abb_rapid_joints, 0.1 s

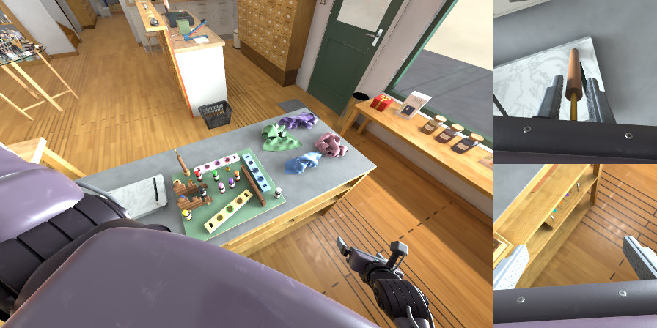R joints -45 19 7 136 -14 -49 29, 370 -259 193, 64 0 -77, 1 -100 0, 110. L joints -21 113 -81 81 14 30 -52, 77 713 176, 0 0 -100, -45 89 0, 26. Torso joints 887. Base. Camera 120 34 791, 56 25 -79, 41 -91 0
T_ROB_R: MoveAbsJ [-45.4,18.8,7.5,136.0,-13.9,-49.4,28.5], vmax, fine, tool0;
T_ROB_R: g_MoveTo 110.0;
T_ROB_L: MoveAbsJ [-20.8,113.3,-80.9,81.5,14.5,30.0,-52.2], vmax, fine, tool0;
T_ROB_L: g_MoveTo 26.5;
Set_torso [886.9];
Set_base [0.0,0.0,0.0];

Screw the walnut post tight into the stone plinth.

T_ROB_L: MoveAbsJ [-13.5,113.1,-83.8,81.9,9.1,30.4,-30.6], vmax, fine, tool0;
